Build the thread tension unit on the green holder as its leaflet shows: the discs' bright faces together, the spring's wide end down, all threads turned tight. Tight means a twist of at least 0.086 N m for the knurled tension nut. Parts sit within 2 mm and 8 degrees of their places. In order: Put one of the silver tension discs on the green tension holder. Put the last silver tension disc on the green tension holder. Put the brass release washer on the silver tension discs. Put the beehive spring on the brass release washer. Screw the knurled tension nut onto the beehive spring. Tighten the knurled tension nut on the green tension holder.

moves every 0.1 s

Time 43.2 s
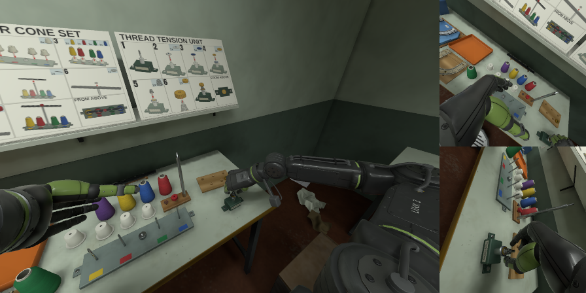C531 R509618358493591542400497491013t515527625i515567626m506543574r490541566l479539559e603561309 L443555302542558570590464475096t515512623i521394624m504394625r487393622l472396602e379532232

R499493499t500494500i500506500
R499487499
R500484499
R500484501499501500500
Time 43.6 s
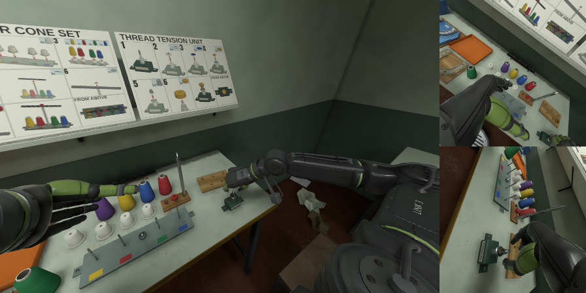C531 R509613358493591542400497491022t515521625i515573626m506543574r490541566l479539559e603561309 L443555302543558570590464475096t515512623i521394624m504394625r487393622l472396602e379532232

R498483510497502500500
R496483521494502500500
R494490533491503499500
R493498542489504499500i500500499
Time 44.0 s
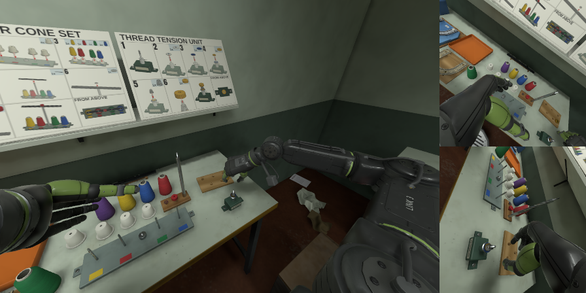C531 R508608367495594534400497495022t515521625i515573626m506543574r490541566l479539559e598561315 L443555302542558570590464475096t515512623i521394624m504394625r487393622l472396602e379532232

R493505544489505500500e472497530 Le500500500
R493510544489505500500
R494515542490504499500
R495521537490505499500
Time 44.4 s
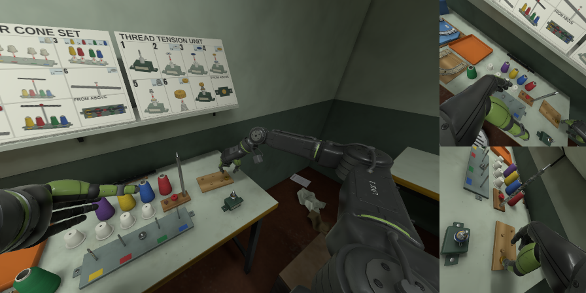C531 R505611384498598519400497501022t515521625i515573625m506543574r490541566l479539559e585560328 L443555302542558570590464475096t515512623i521394624m504394625r487393622l472396602e379532232

R496523528490505499500
R497522519490505499500
R499517510493504500500
R500510503496502500500
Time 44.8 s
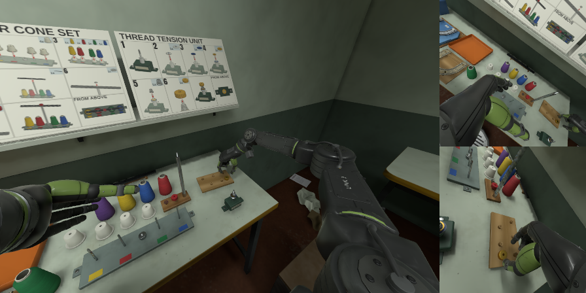C531 R504622394499600502400499509022t515521625i515573625m506543574r490541566l479539559e574564335 L443555302542558569590464475096t515512623i521394624m504394625r487393622l472396602e379532232

R501504500498501499500
hold
R500499499
hold
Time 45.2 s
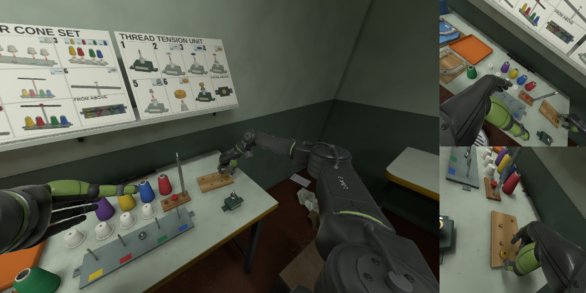C531 R504624395500600500400500510022t515521625i515573625m506543574r490541566l479539559e572564335 L443555302543558570590464475096t515512623i521394624m504394625r487393622l472396602e379532232

R500500499
R500504499
R500509499
R500511499
